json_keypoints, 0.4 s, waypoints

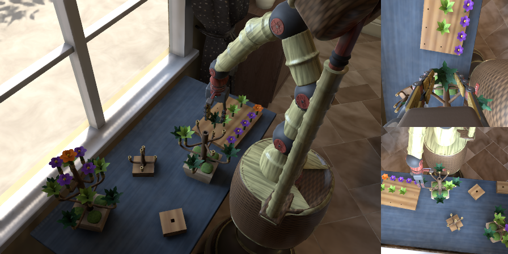R 396 -109 267, 0 0 -100, -98 -18 0, 56. Base. Camera -84 839 1390, 36 -56 -75, -82 -56 3
{"arm": {"points": [396.9, -108.9, 386.9, 433.7, -102.4, 266.7, 359.3, -116.3, 267.1]}, "base": [0.0, 0.0, 0.000]}

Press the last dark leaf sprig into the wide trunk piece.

{"arm": {"points": [396.4, -106.3, 366.5, 431.2, -99.3, 246.5, 361.1, -112.4, 246.6]}, "base": [0.0, 0.1, 0.000]}
